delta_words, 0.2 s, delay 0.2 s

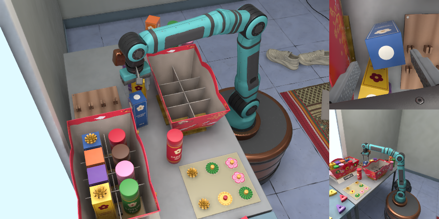R -106 984 917, 1 100 0, -88 1 -47, 78. Base. Camera 1188, 0 77 64, 100 -1 0

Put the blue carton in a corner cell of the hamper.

R left 4 down 10 cw 1 B500500500
